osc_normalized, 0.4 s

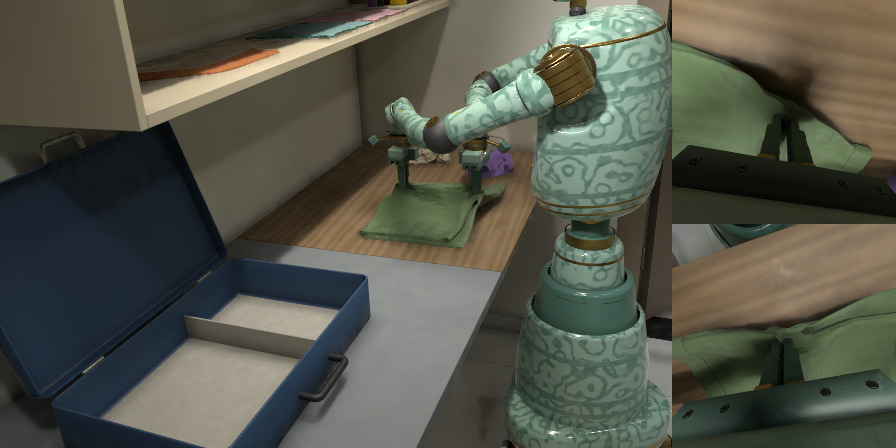R 304 -1 86, -1 0 -100, 5 100 0, 4. L 523 -12 85, 0 -1 -100, -4 -100 0, 10. Base. Camera -102 1703 748, 41 -82 -39, -91 -41 -9

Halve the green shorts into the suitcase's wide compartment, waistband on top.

[0.000, 0.004, -0.035, 0.000, 0.000, 0.000, 1.00, 0.003, 0.000, -0.035, 0.000, 0.000, 0.000, 0.89, 0.000, 0.000, 0.000]
